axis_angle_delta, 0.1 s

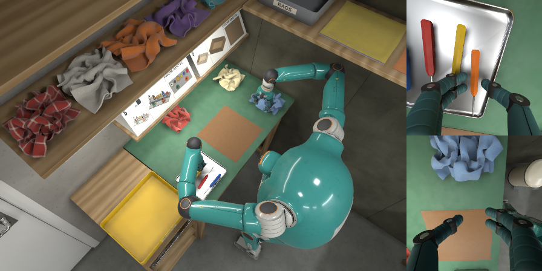R 392 -356 143, 0 1 -100, -100 -1 0, 39, tips 0 -29 145, 12 28 147, -12 28 147. L 481 122 28, -1 0 -100, 99 15 -1, 24, tips 0 21 145, 12 -20 147, -12 -20 147. Base. Camera 65 607 1422, 31 -41 -86, -78 -62 1

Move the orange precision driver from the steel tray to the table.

right gripper: 4.0; thumb: 0.0 0.0 0.0; index: 0.0 0.0 0.0; middle: 0.0 0.0 0.0
left position: 0.0 0.0 -0.3; gripper: 2.4; thumb: 0.0 0.0 0.0; index: 0.0 0.0 0.0; middle: 0.0 0.0 0.0
base: 0.0 0.0 0.0
